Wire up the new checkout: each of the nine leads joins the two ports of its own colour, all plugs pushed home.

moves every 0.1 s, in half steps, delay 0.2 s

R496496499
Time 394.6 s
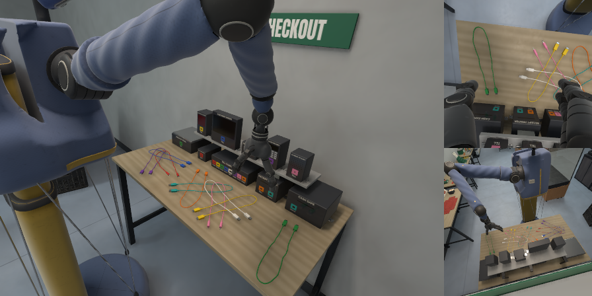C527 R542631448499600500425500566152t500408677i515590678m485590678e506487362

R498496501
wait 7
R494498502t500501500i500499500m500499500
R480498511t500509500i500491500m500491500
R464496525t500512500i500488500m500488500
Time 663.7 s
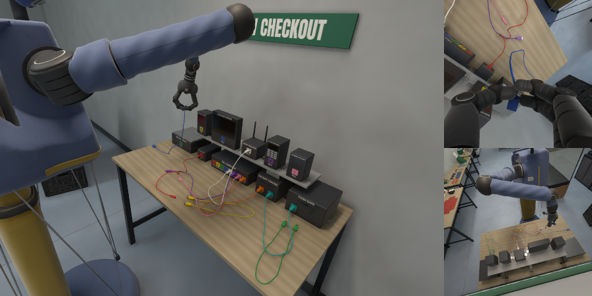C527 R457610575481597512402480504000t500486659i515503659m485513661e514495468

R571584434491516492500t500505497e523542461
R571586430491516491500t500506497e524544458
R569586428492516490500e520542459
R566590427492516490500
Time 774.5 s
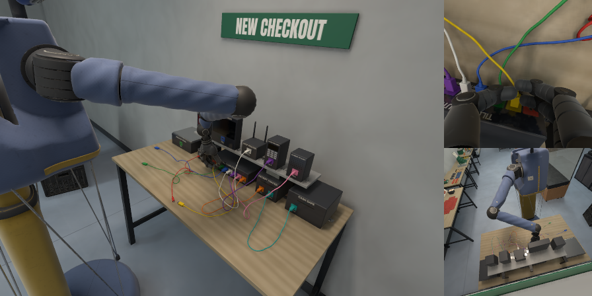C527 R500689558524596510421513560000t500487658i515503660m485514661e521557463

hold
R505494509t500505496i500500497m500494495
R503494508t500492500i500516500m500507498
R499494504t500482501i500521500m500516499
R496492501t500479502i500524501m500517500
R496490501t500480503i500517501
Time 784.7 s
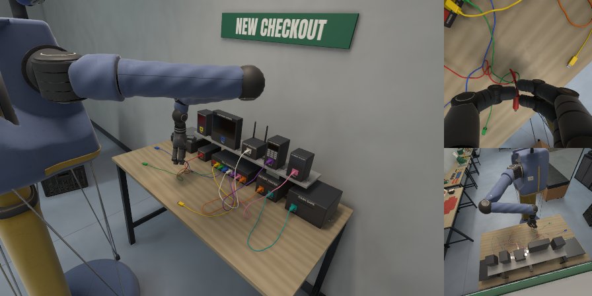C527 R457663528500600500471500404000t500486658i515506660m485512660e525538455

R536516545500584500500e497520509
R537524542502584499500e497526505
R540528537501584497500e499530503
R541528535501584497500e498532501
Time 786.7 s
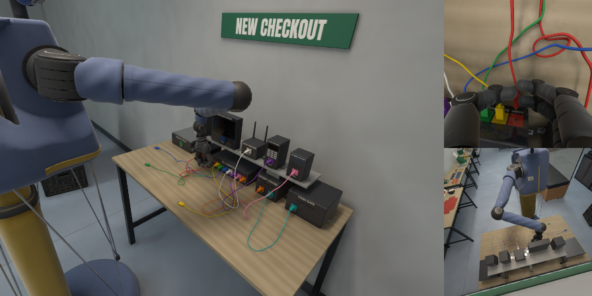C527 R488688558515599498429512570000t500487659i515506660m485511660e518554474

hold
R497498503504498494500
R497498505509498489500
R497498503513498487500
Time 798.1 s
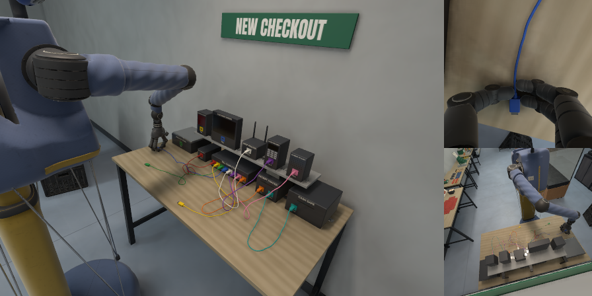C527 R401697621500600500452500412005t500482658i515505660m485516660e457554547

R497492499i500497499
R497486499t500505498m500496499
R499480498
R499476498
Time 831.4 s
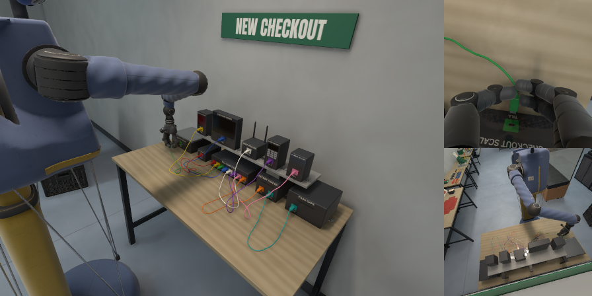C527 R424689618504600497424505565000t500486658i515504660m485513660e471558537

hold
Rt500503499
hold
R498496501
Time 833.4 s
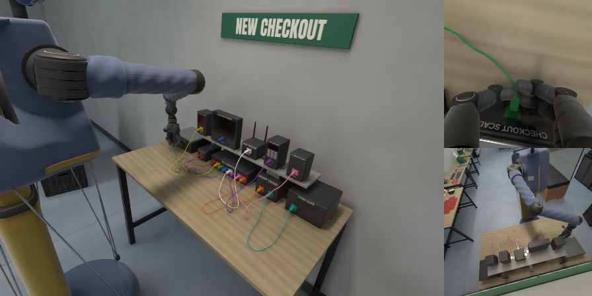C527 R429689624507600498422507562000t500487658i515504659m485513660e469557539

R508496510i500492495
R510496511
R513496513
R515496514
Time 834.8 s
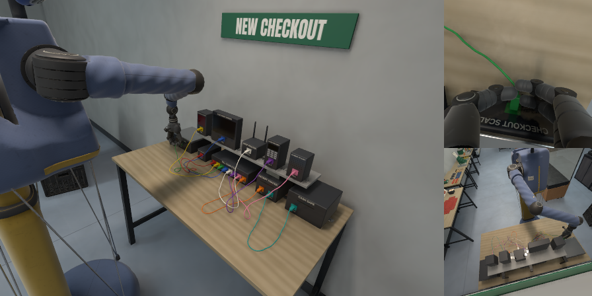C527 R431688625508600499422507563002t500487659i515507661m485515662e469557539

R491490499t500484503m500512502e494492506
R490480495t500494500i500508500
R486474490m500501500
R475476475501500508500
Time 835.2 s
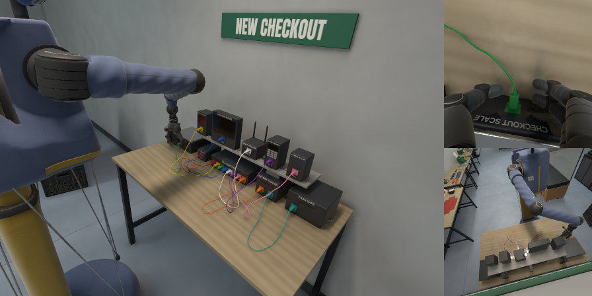C527 R430687625508600498422507563059t500458667i515539669m485540669e469555539

R461482460503500516500t500501500
R451476447t500499501
R439466438
R433452438e518480485
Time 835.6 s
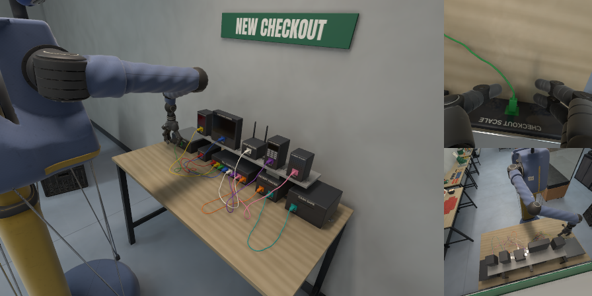C527 R424683619501600500422501563059t500459667i515541669m485541669e476554533

R434444440e509450497
R438438441498500501500e503428503
R437436439e503444501
R438434441e497436505
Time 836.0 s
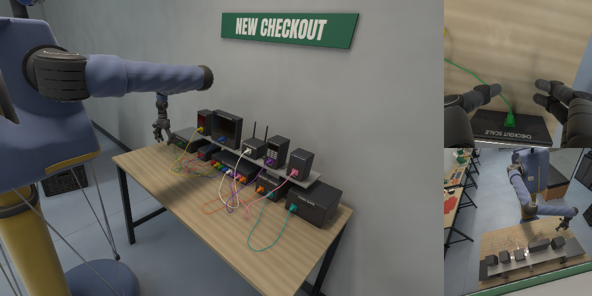C527 R411672605501600501422500563060t500458668i515541669m485541669e479544532

R440436442e492428507
R444438447e493436504
R450446451e496462501
R460454463e493470504
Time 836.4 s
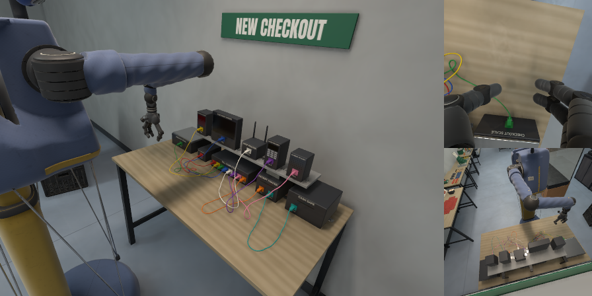C527 R399659592501600501422500563060t500458668i515541669m485541669e478530533

R468468473e491462505
R477480482e487460506
R486488490e491466503
hold
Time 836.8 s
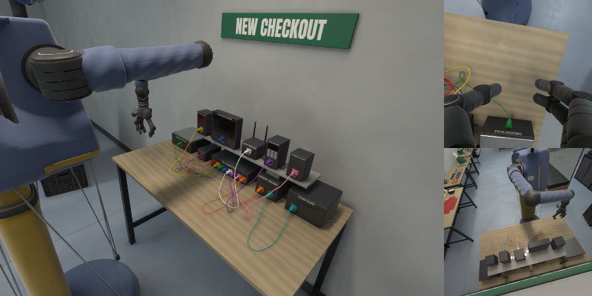C527 R391651585500600501422500563060t500458668i515541669m485541669e476522534

hold
hold
hold
R496498499
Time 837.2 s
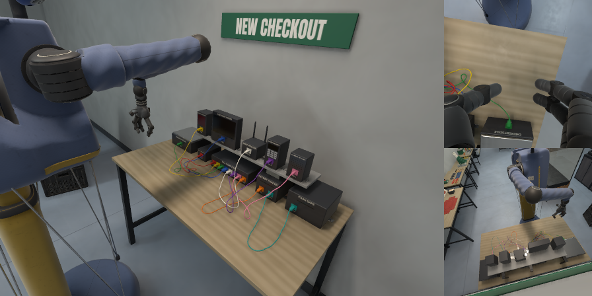C527 R390649584500600500422500563060t500458668i515541669m485541669e475519534

hold
hold
hold
hold
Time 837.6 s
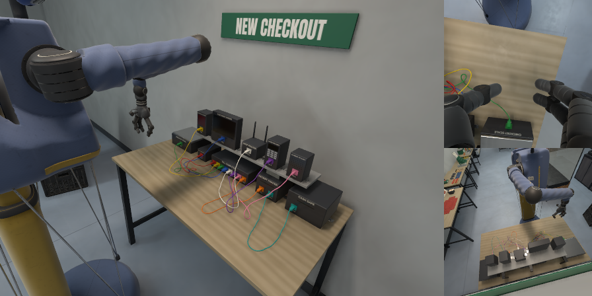C527 R390649584500600500422500563060t500458668i515541669m485541669e475519535

hold
hold
hold
hold
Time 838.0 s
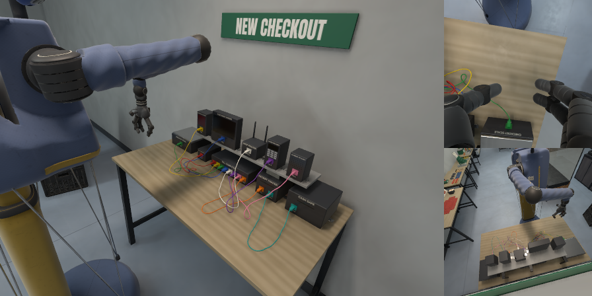C527 R390649584500600500422500563060t500458668i515541669m485541669e475519535

hold
hold
hold
hold
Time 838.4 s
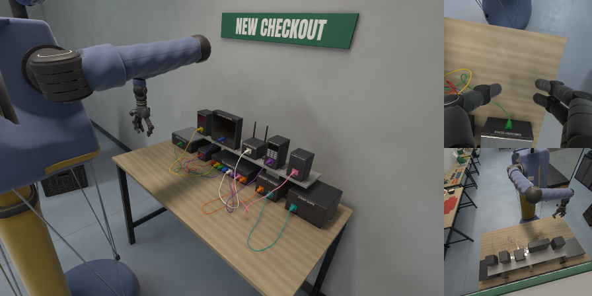C527 R390649584500600500422500563060t500458668i515541669m485541669e475519535

done
